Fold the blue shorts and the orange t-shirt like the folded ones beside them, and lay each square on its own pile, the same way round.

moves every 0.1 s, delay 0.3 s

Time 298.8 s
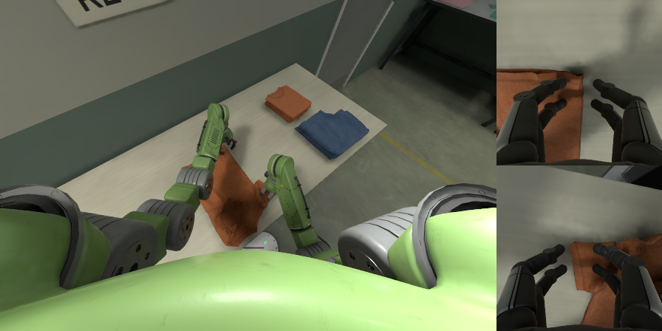C563 R526689313500600500433500425042t519471647i518529647m482529647r482471647e549643241 L468689373500600500582500557040t518528647i518472647m482472647r482528647e456624297 E500563

hold
R500500499499499501500 L500499499500500501500
R500502499497499502500 L500501499498500503500
R500503499497500503500 L500502499
R500503500 L500502500
R500503499 L500502499
R500503499 L500502499500500501500
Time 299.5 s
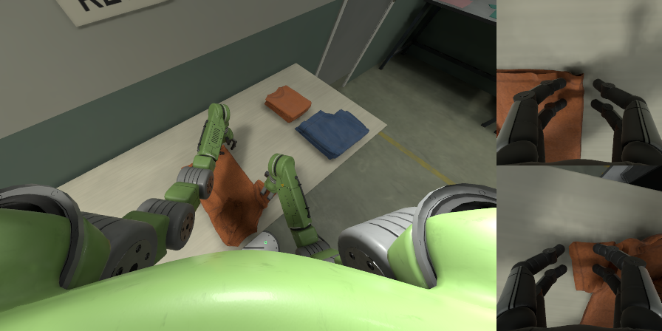C563 R526690313498600498434497425042t519471647i518529647m482529647r482471647e548643242 L468690373497600498583503556040t518528647i518472647m482472647r482528647e457623298 E500563

R500503498 L499502499
R500503499 L499502499
R500503499 L500502499
R500504499 L500502499
Rm500499499 Lr500501500
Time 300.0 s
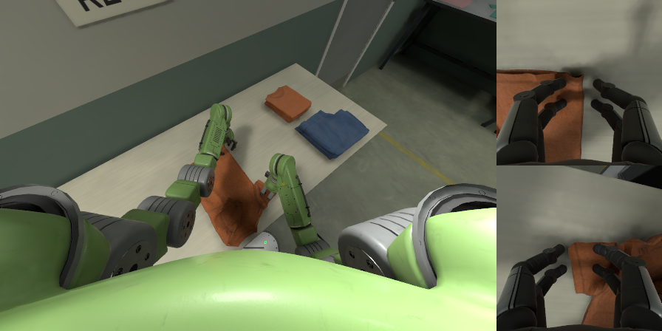C563 R526691313497600497434496425042t519471647i518529647m482529647r482471647e548643242 L468691373496600498583504556040t518528647i518472647m482472647r482528647e457622299 E500563

R500503498t499500500 L500502499
hold
R500502499
hold
Lr500502501
Lt500501500
Li500499500
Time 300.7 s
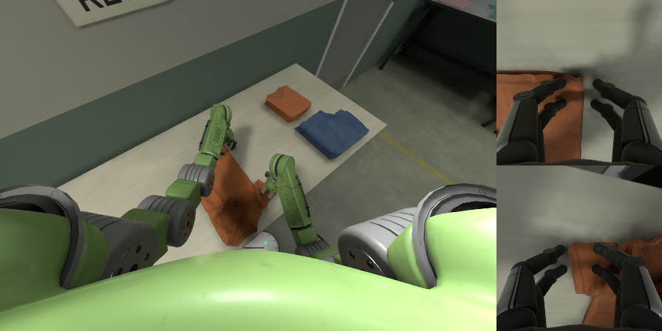C563 R526691314497600498434496425041t518472646i518529647m482528646r482472646e548643243 L468691374496600498583504556040t518528647i518472647m482472647r482527646e457622299 E500563

R499503498i500499500r500501500 L499502498t500499500i500502500m500502500r500500501
R498503497t500512497i500482495m500483496r500517495 L498502497t500489497i500516496m500516496r500486496
R497502496t500524491i500465486m500467487r500534486 L497502496t500477492i500531488m500531488r500470488
R497502495t500534484i500455475m500456476r500545475 L496501496t500468485i500543476m500543476r500456476
R497500496t500527487i500465480m500465480r500535480 L496499497t500473486i500536478m500536478r500463478
R498500496t500518492i500477488m500475487r500525487 L497500497t500482493i500524488m500525487r500474487
R498501496t501520491i500474486m500472485r500528485 L497501496t500480491i500527485m500528484r500472484
R497503496t501521489i500472483m500470482r500529483 L497501497t500479490i500529483m500530483r500470483
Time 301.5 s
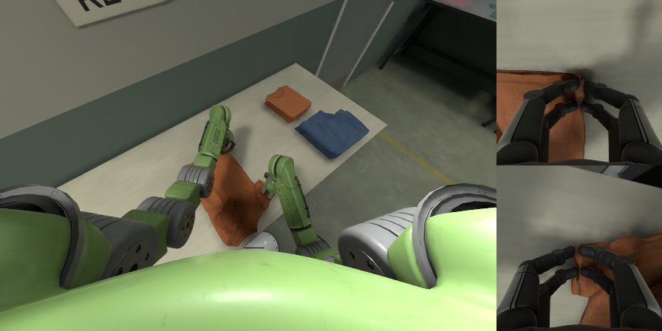C563 R525692312497600497434496425000t518489640i518506639m482508640r482493639e549643241 L467692372497600498583504556000t518510641i518494639m482492640r482508640e457623297 E500563

R497503496t500523488i500471481m500468480r500531481 L497502497t500477487i500531480m500533480r500468480
R497504496t500524487i500470480r500532480 L497503497t500476486i500532479m500533479
R497504496m500468479 L496502497m500534478r500467478
R497503495i500469480m500467479r500533479 L496502496
R497503495 L496503496
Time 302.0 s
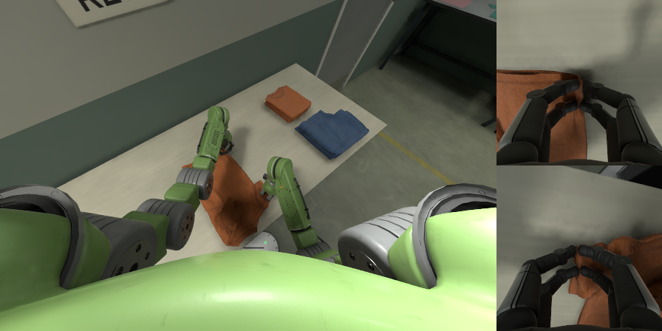C563 R524693311497600497434496425000t518490642i518506641m482508642r482492641e549643241 L465692372496600498583504556000t518510643i518494642m482492642r482508642e456624297 E500563

R497502495t500524486m500467478r500533478 L496503496i500532478
Rm500466477 L496502496
Ri500468479
R499502498
Lt500475486r500466477
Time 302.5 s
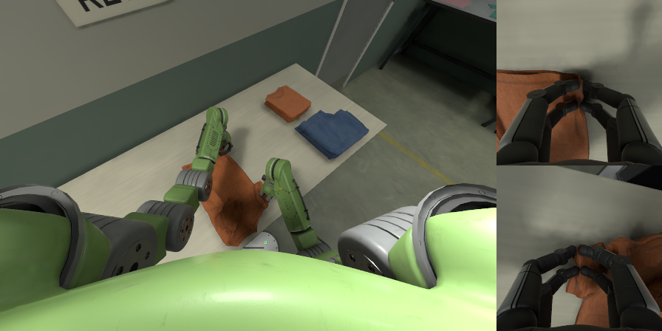C563 R523692310497600497434496425000t518490643i518506641m482508642r482493642e549643240 L464692371497600498583504556000t518510643i518494642m482492642r482508642e455625296 E500563

Rt501525486
Lm500534477
Li500533478
Ri500468478 Lt500475485
Rr500534477 Li500533477
Lr500465477
hold
R498499497501501500500 L498502498500500499500
R494493495502502501500 L498500498
R491487493503503502500t500526485 L497498498501499498500
R490483493504504502500 L497496497502499497500m500535476
R490483493505504502500 L498495497i500534477
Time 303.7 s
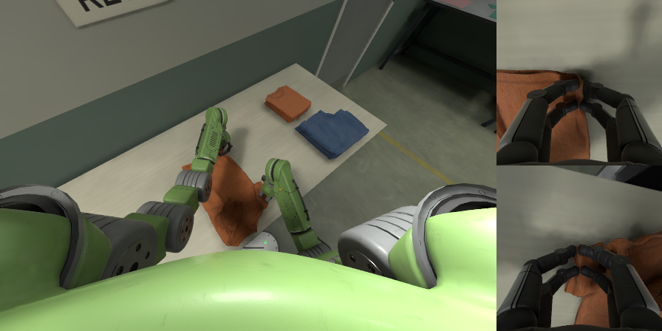C563 R522692309497600498433497426000t518490643i518506642m482508643r482493642e550643239 L463692370497600498583503556000t518509643i518493642m482492643r482508643e455625295 E500563

R490483492504503503500i500467477m500465476 L499494498501500498500r500465476
R490483493504503503500 L499494499502500498500
R491484493504503502500 L499495499502500497500
R491484493504504502500 L499495499t500474485
R490484493504504502500 L498495498501500498500
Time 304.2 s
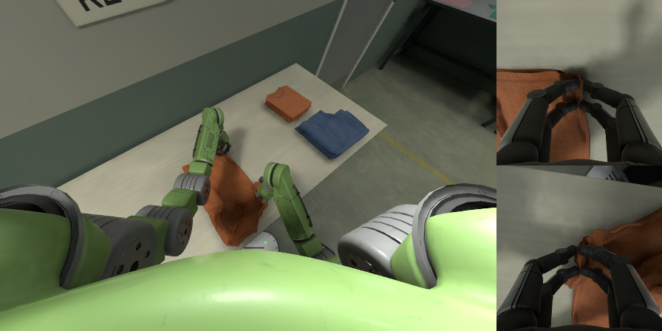C563 R517683306493600506429499430000t518490644i518506642m482508643r482493642e553642235 L462690370501600501582499557000t518509643i518494642m482492643r482507643e453627292 E500563

R490484493504503503500 L498495498502500498500
R490483493504503503500 L499495498502500497500t500474484i500534476
R493486494503503502500 L499496498m500536475
R496493496
hold
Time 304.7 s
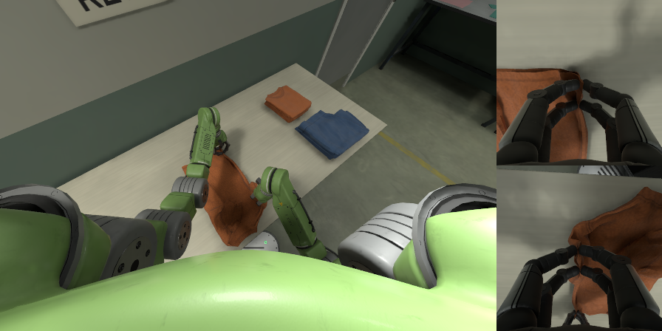C563 R511675303490598514425501434000t518490644i518506642m482508643r482493642e556641233 L462688369505600504582494556000t518509644i518493643m482492643r482507643e452628290 E500563

hold
hold
hold
hold
hold
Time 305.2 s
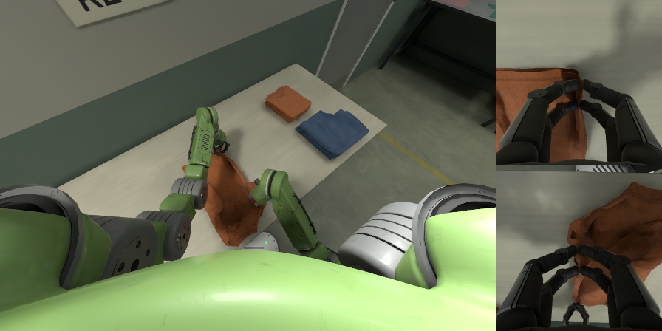C563 R510672302489598516423502436000t518490644i518506642m482508643r482493642e556641233 L462687369507600504582492556000t518509644i518493643m482492643r482508643e452628290 E500563

B497505500
B490517500
B482529500
B479534500
B481530500
B489518500
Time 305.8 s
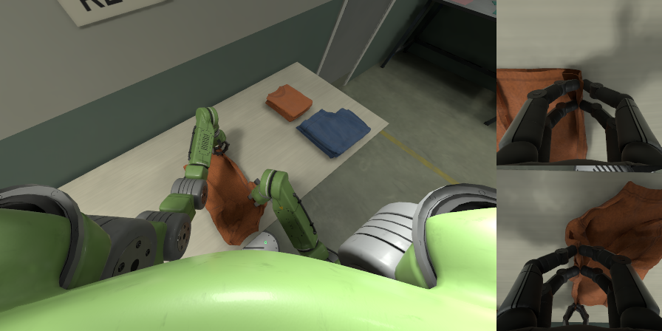C563 R508672300488598516423501436000t518490644i518506642m482508643r482493642e553641231 L460687368506600504582493556000t518509644i518493643m482492643r482508643e449628288 E500563

hold
hold
hold
hold
hold
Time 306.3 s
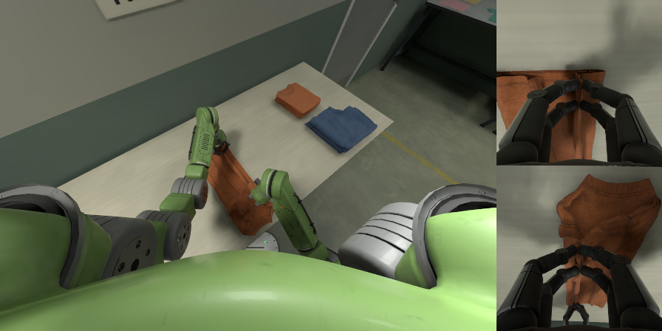C563 R512672303490598517423503436000t518490644i518506642m482508643r482493642e560641235 L464687371507600505582491556000t518509644i518493643m482492643r482508643e455628292 E500563

hold
hold
hold
hold
hold
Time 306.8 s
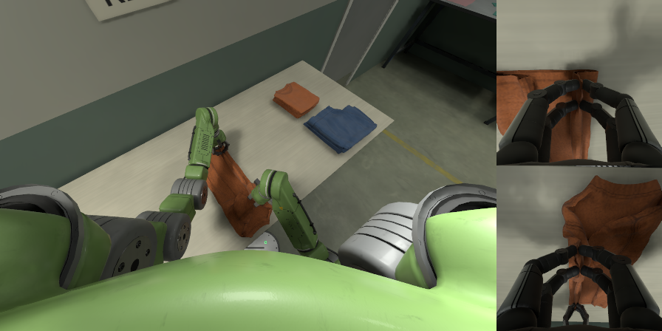C563 R510672302489598516423502436000t518490644i518506642m482508643r482493642e557641233 L462687369507600504582492556000t518509644i518493643m482492643r482508643e452628290 E500563

hold
hold
hold
R493504494501504500500 L499499498501500498500
R488509490503507500500 L500500498502500497500
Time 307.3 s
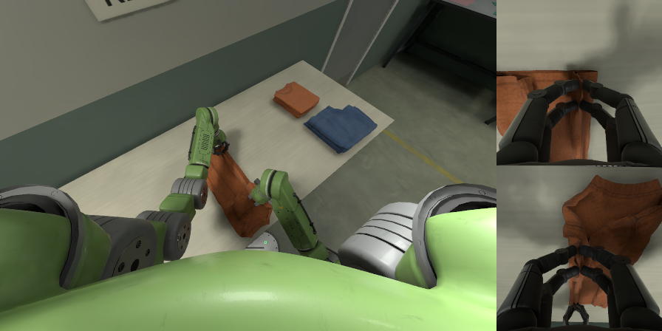C563 R510672301489598516423502436000t518490644i518506642m482508643r482493642e556641232 L461687369507600504582492556000t518509644i518493643m482492643r482508643e451628290 E500563

R485511488503508499500 L500500498503500497500
R485511488503509499500 L501500498503500496500
R485511488503509500500 L500500498503500496500
R485511487503509500500r500535476 L500500498503500496500
R485510487503509500500 L500500498503500496500
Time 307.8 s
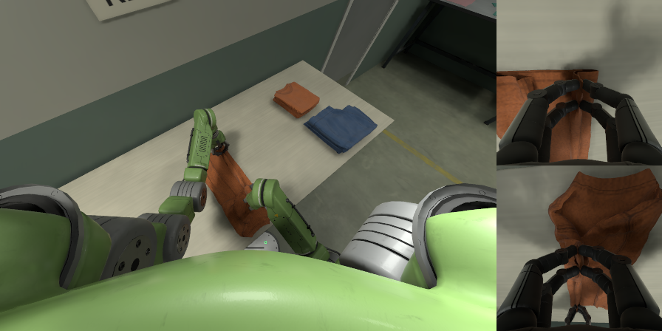C563 R504676298492597521416505445000t518490644i518506642m482508643r482493642e560641233 L462687369511599508582486556000t518509644i518493643m482492643r482508643e451630287 E500563

R485510488503509500500 L500500498503500496500r500464475
R485511488503509500500 L500500498503500496500
R487510488502508500500 L501500498503501497500
R492506492501505500500
R497502497t501526484 L500499499500500499500
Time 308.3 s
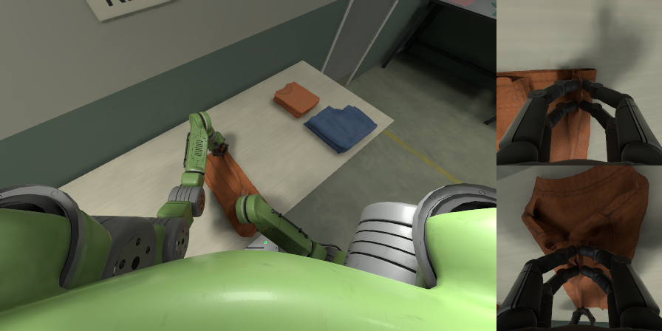C563 R496682292497596528409509460000t518490644i518506642m482508643r482493643e563642237 L462688369519597513580478555000t518509644i518493643m482492643r482508643e449632284 E500563

hold
hold
hold
hold
hold
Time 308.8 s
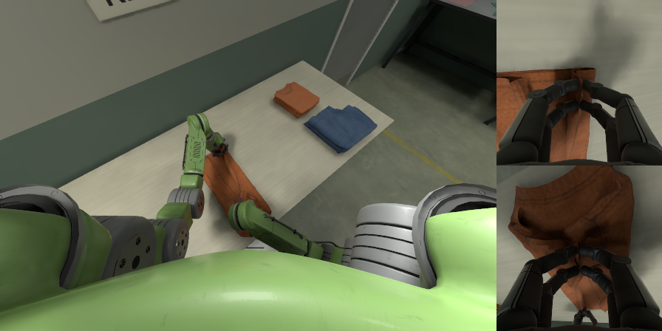C563 R494684290499596529407509465000t518490644i518506642m482508643r482493643e562642239 L462688368520597514580476554000t518509644i518493643m482492643r482508643e449632283 E500563

R498502498 L499500498
R496505496 L498501498
R495506496 L498501498
R495505496 L498501498
L499501498
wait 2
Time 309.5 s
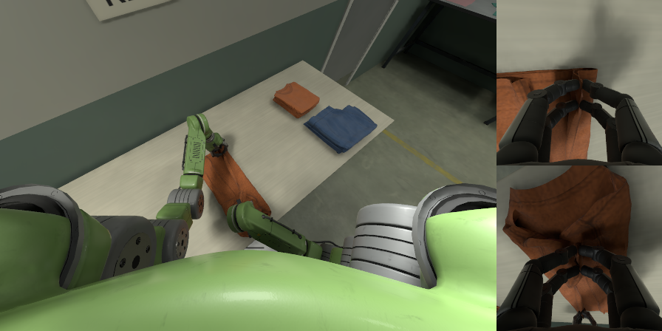C563 R492686289499596529407509465000t518490644i518506642m482508643r482493643e561642240 L461688368520597514580476554000t518509644i518493643m482492643r482508643e449632283 E500563

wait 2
R500500499t501525485i500468479m500466478r500533478 Lt500477487i500531480m500532479r500468479
Rt501524487i500470481m500468480r500532480 Lt500479488i500529482m500530481r500470481
Rt501521488i500473483m500471482r500529482 Lt500481490i500526485m500527484r500473484
R500500499t500511495i500486494m500484493r500515493 Lt500491496i500513495m500514494r500486494
Rt500495501i500507502m500505501r500494501 L501499499t500506501i500493502m500495501r500506501
R501501499t500489502i500514504m500513503r500486503 L501499499501499500500t500511502i500486504m500487503r500513503
Rt501488502i500517504m500515503r500484503 Lt500512502i500483504m500485503r500515503
Ri500512503m500511503r500489503 Lt500508502i500488503m500489503
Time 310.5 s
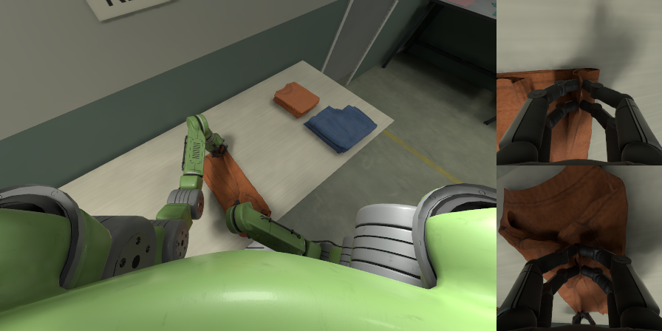C563 R492687289499596528407509465001t518490644i518507643m482508644r482493643e561642240 L461688368520597514580476554000t518510645i518494643m482492644r482508644e449632282 E500563

Rt500497501i500504501m500504501r500496501 L500499500t500502501i500496501m500496501r500504501
hold
Rt500501500m500499500r500501500
hold
hold
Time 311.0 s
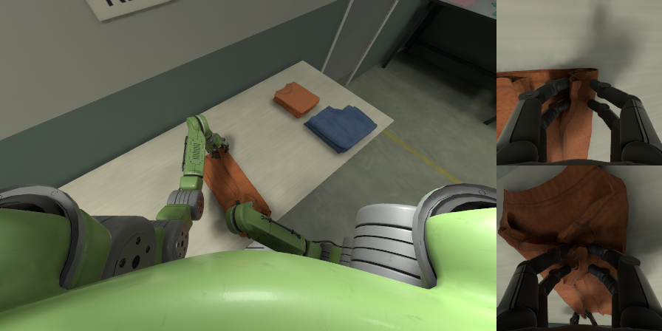C563 R492687289499596528407509465028t519478647i518522647m482522647r482478647e562642240 L461688368520597514580475555028t518522647i518478647m482478647r482522647e449633282 E500563

R494499495 L495499495
R488499492 L490499492500501500500
R485499491 L488499491
R487499492 L488499491
R489500492 L489500492
R491499493 L491499493
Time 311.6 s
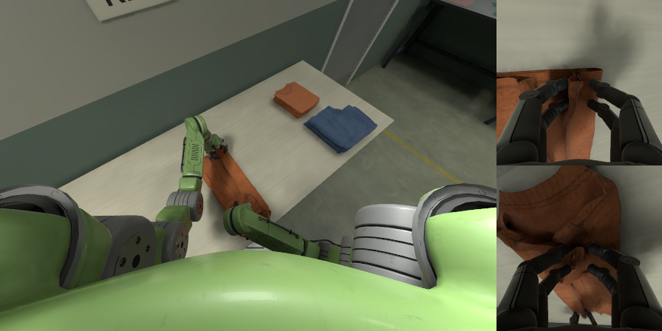C563 R490687287499596529407509465027t519479647i518521647m482521647r482479647e560643241 L459688366520597514580475554026t518521647i518479647m482478647r482521647e448633280 E500563

R493497495 L492497493499500500500
R494494495t500499500i500501500m500501500r500499500 L492495493t500501500i500499500r500501500
R495491495 L493490495
R497488496 L495487496m500499500
R499487498501498501500m500501500r500499500 L497487497499500501500t500501500
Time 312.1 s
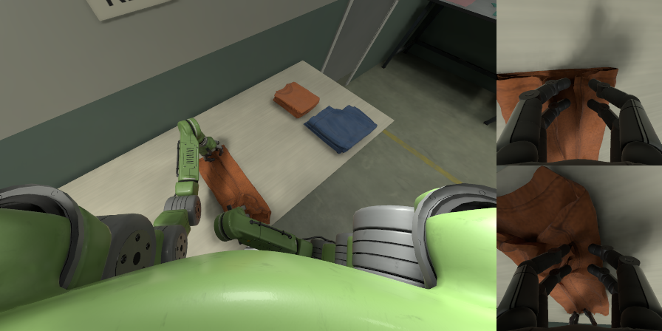C563 R484686284499596529407509465027t519479647i518521647m482521647r482479647e556643243 L453688362521597514580475554026t518521647i518479647m482478647r482521647e446634277 E500563

R501487500501497502500t500499500i500501500m500501500r500499500 L499488498499500502500i500499500r500501500
R503488501501496503500 L501488499498500503500
R505488502501496504500t500499500m500501500r500499500 L502488500498500503500t500501500m500499500r500501500
R506488502502496504500r500499500 L502488500498500503500
R508488503502496504500t500499500i500501500m500501500r500499500 L502489499498500503500t500501500i500499500m500499500r500501500
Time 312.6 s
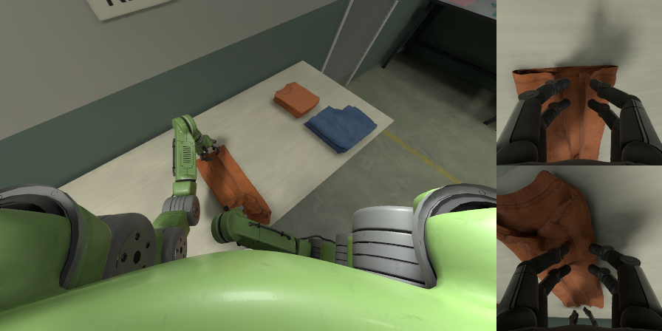C563 R483680283496596529408508462029t519478647i518523647m482522647r482478647e556643244 L451682361519597513581477555029t518522647i518478647m482478647r482523647e446633278 E500563

R509488505501495504500r500499500 L501489498498500503500
R510489506501496503500 L501490498498500503500
R507493503501498502500 L501493499
R502498500501499501500
hold
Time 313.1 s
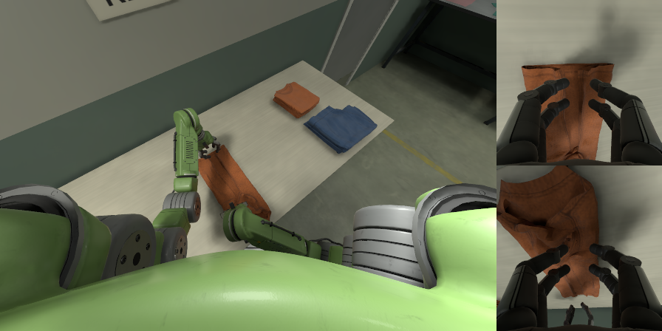C563 R485674285487594531411502455031t519476647i518524647m482523647r482477647e561642241 L451677361514599509582483555031t518523647i518477647m482477647r482524647e447631280 E500563

R500500499
B500500501
L500499499 B500497507
B501492519
B503486533
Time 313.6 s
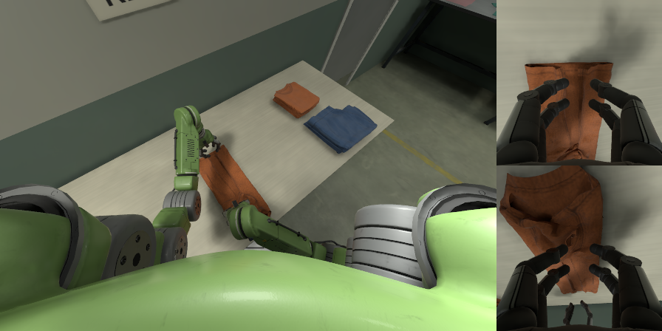C563 R487672286485594531412501453032t519476647i518524647m482524647r482476647e563642240 L452675361513599508582485555031t518523647i518477647m482477647r482524647e447630280 E500563

B504481546
B505476556
B506473565
B507470571
B508469575
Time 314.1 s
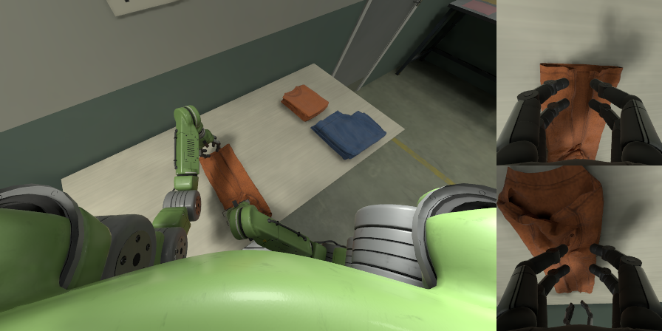C563 R488672286485594531412501453032t519476647i518524647m482524647r482476647e564642240 L452675361513599508582485555031t518523647i518477647m482477647r482524647e448630281 E500563

B508469577
B508470575
B507471570
B506473563
B505478554
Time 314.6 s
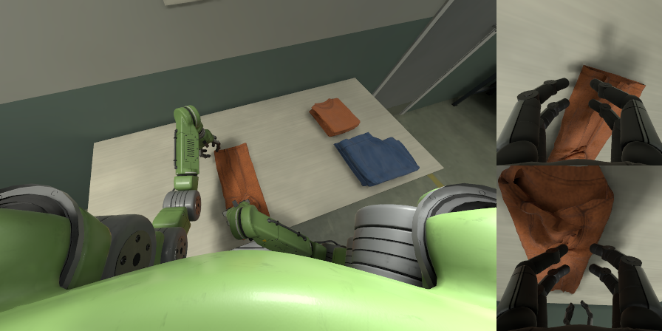C563 R487672286485594531412501453032t519476647i518524647m482524647r482476647e564642242 L451675361513599508582485555031t518523647i518476647m482477647r482524647e447630280 E500563

B504483543
B502488530
B501493516
hold
hold
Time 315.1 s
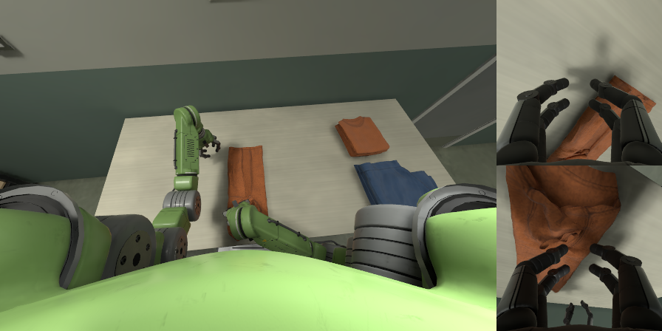C563 R487672286484594531412501453032t519476647i518524647m482524647r482476647e563642240 L451675361512599508582485555031t518523647i518476647m482477647r482524647e446630280 E500563

hold
hold
hold
hold
R512497512499494497500t500499500i500501500m500501500r500499500 L505497502499495501500t500501500i500499500m500499500r500501500
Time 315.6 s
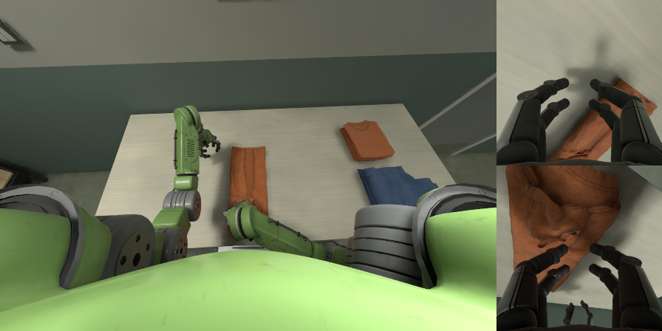C563 R487672286485594531412501453032t519476647i518524647m482524647r482476647e564642240 L452675361513599508582485555031t518523647i518476647m482477647r482524647e447630281 E500563

R522495526498489494500m500502500 L509495504498489502500t500502500m500498500
R526495533497487493500 L511495505497487503500
R525496534497486493500t500499500i500501500r500499500 L511496505497487503500i500498500r500501500
R523497535497486492500r500499500 L511496505497487503500
R521498535498486492500t500499500i500502500m500501500r500498500 L512497504497487503500t500501500m500499500r500502500
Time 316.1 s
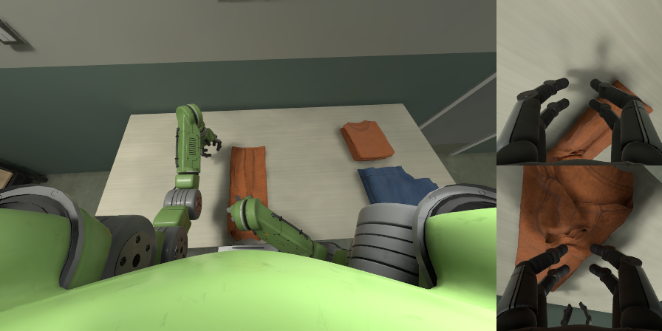C563 R492672291486595528416504446033t519476647i518524647m482524647r482476647e562641238 L453674362511599508578487562033t518524647i518476647m482476647r482524647e448630282 E500563

R519498536498486492500t500499500r500499500 L512498505497487502500
R518498537497486492500t500498500r500499500 L513498505497487502500t500501500i500499500m500499500
R515499538497486492500t500499500 L513498504498487503500
R512499539498486493500t500499500i500501500m500501500r500499500 L513499504498487503500t500501500m500499500r500501500
R510499539498486494500 L513500504498487502500
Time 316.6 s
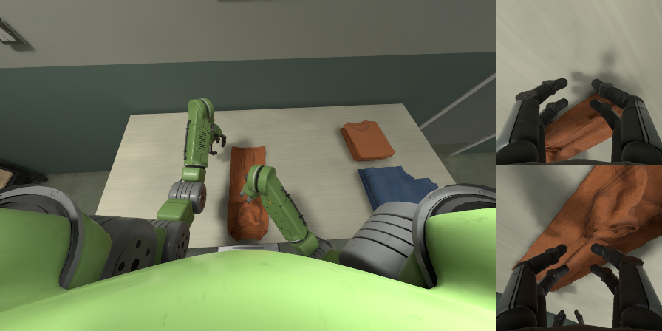C563 R505670312493598519435510424036t519474647i518526647m482526647r482474647e548641244 L460673365504600503559495581036t518526647i518474647m482474647r482526647e452626289 E500563

R509500539497486496500t500499500m500502500r500498500 L514500504499487500500t500502500i500498500m500498500r500501500
R508502541497486497500 L514501504500487500500i500498499
R507504542497485498500t500498500i500502500 L515502504500487500500r500501499
R506505543497485499500t500499500 L516504503500487500500r500501500
R505507544497485499500t500499500m500501500r500499500 L516505504500487500500t500501500i500499500m500499500r500502500
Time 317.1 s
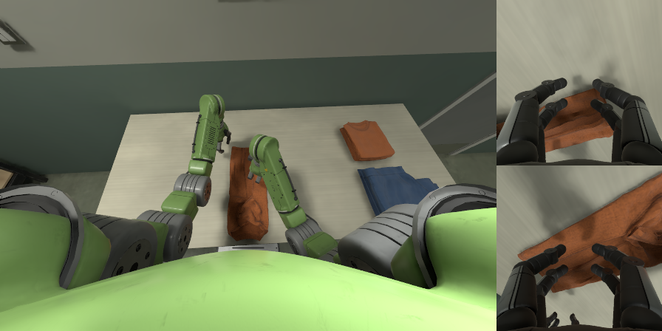C563 R511671333499599511458510410039t519473647i518527647m482527647r482473647e540638262 L467673367500600500538500593039t518528647i518473647m482473647r482527647e456624293 E500563

R504509545497485499500t500499500 L516507503500487500500i500499500
R504510545497485499500i500501500m500502500r500498500 L516507503501487500500t500501500i500498500m500498500
R502511546497486499500t500499500 L516508503501487500500r500501500
R501511544498487499500 L516508502500488499500i500499500
R500507528500491500500 L510504501500492499500
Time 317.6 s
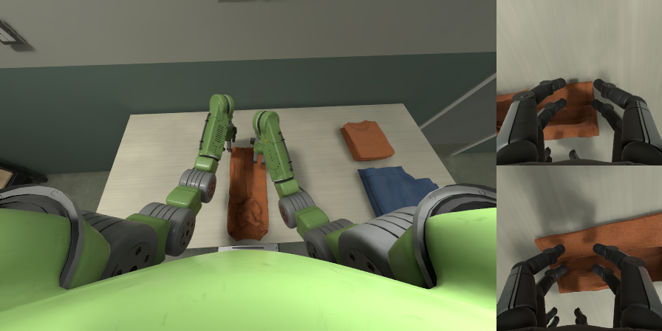C563 R514674354499600504482504402042t519471647i518529647m482528647r482471647e536632280 L474676369500600500517501599042t518529647i518471646m482471647r482529647e459624295 E500563

hold
hold
R499498497501500500500
L500499499
hold
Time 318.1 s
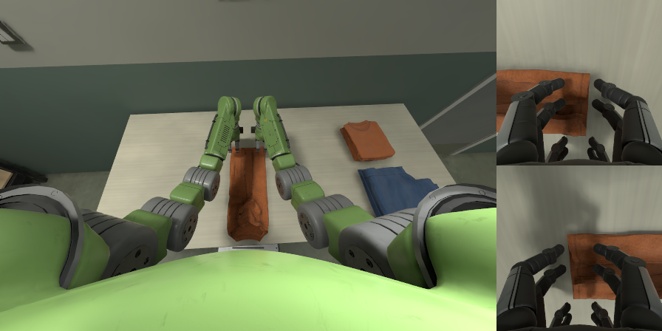C563 R515679370500600500500500400043t519470647i518530647m482530647r482470647e534624295 L480679370500600500500500600044t518529647i518470646m482470647r482530647e461624295 E500563

hold
hold
R501506500 L501505499t500501500r500501500
R502512500t500499500i500501500 L502511499i500499500
R502515500 L503515500
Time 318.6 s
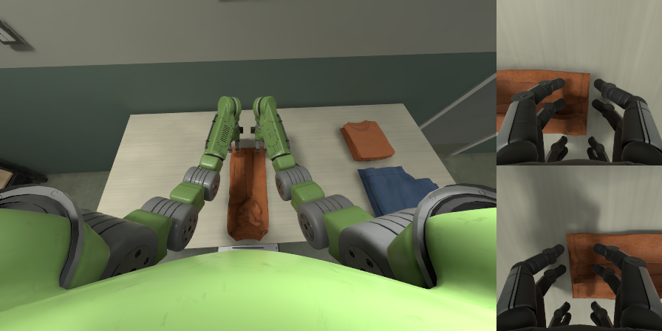C563 R514679371500600500500500400043t519470647i518530647m482530647r482470647e534624296 L480679371500600500500500600044t518529647i518470646m482470647r482530647e461623296 E500563

R503515500 L503515501
R502514501 L503514501
R502513500 L502513500
R501508500500500500500 L501508500
L500502499
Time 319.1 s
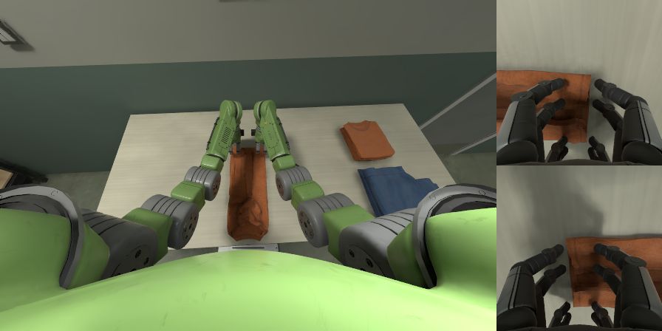C563 R515686372500600500500500400045t519469647i518530647m482530647r482470647e534624297 L482686372500600500500500600045t518530647i518469646m482470647r482530647e462624297 E500563

hold
hold
hold
hold
hold
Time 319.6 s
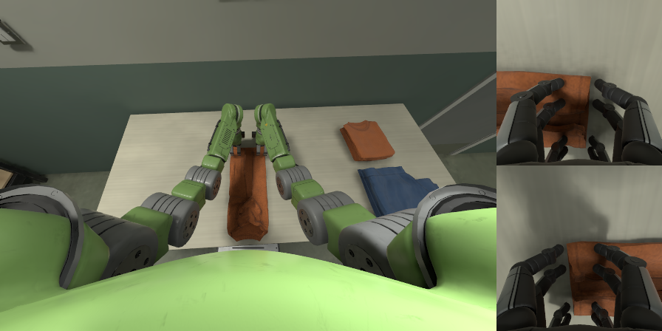C563 R516689372500600500500500400045t519469647i518530647m482530647r482470647e534624297 L482689372500600500500500600045t518530647i518469646m482470647r482530647e462624297 E500563

R500500499499500500500 L500500499499500501500
R500501499496500500500 L500501499496500501500
R500502499495500500500 L500502499495500500500
R500503499
R501503499 L500501499
R501502498 L500500499
R500502498 L500501498
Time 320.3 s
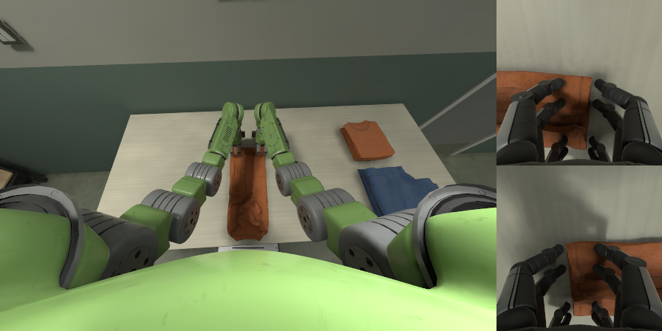C563 R516690372500600495500495400045t519469647i518530647m482530647r482470647e534622300 L482690372500600495500505600045t518530647i518469646m482470647r482530647e463621300 E500563

R500504498 L500502498
R500505498m500501500 L500503499
R500506498r500499500 L500503499
Ri500500499m500501499 L500503499
L500504499
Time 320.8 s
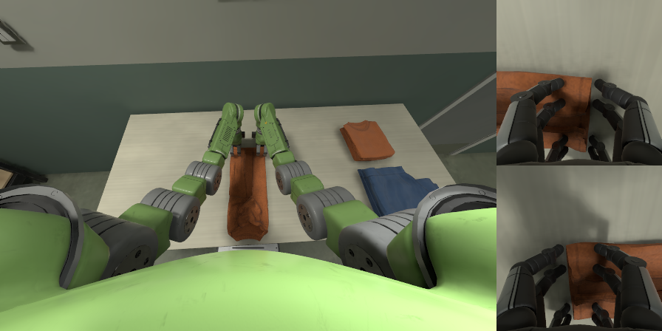C563 R516691372500600495500495400045t519469647i518530647m482530647r482470647e534622301 L482691372500600495500505600045t518530647i518469646m482470647r482530647e463621301 E500563

R500504497r500498500 Lm500499500
hold
R500504498m500500501 Li500501500r500501500
Lt500501499m500499500
Rr500497500 L499502498
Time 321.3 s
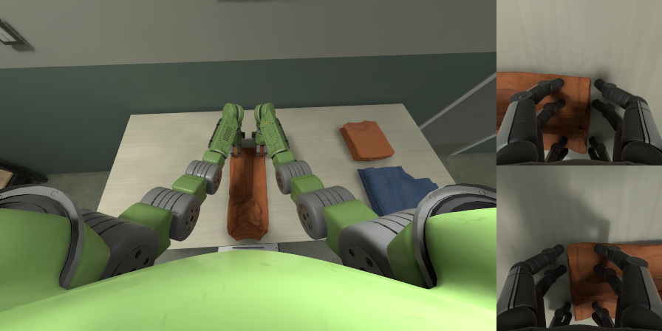C563 R516691373500600495500495400045t519470647i518530646m482531646r482470646e534622301 L482691373500600495500505600045t518530647i518469646m482470647r482530647e463621301 E500563

Rm500500501r500497501
R500505497t500503501i500496501m500496501r500502501 Lt500499500
R500504495t500512497i500482496m500483496r500518496 L500502497t500492499i500512498m500512498r500488498
R500504494t500525491i500465486m500465487r500535486 L500502496t500483496i500525493m500524493r500475493
R501504494t500535484i500454475m500454476r500546475 L500502495t500473490i500539483m500539483r500461483
R501502496t500528486i500465479m500463479r500536479 L499501496t500473489i500536482m500536482r500464482
R500500496t500517493i500481491m500470485r500528486 L500499496t500476488i500530483m500531482r500470482
